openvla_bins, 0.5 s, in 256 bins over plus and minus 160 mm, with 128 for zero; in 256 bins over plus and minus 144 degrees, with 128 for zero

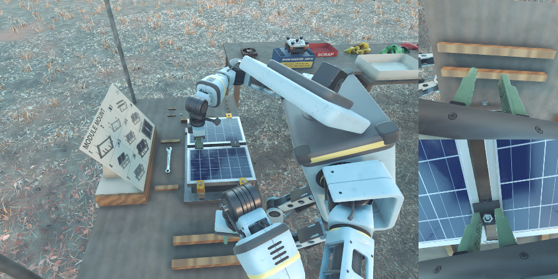R -49 17 1025, 0 73 69, 15 68 -72, 21. L 71 291 645, -1 72 69, -100 -7 6, 34. Base. Camera 1643, 0 -73 -69

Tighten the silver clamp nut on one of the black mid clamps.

128 128 128 128 150 149 17 128 128 128 128 128 128 79 128 128 128
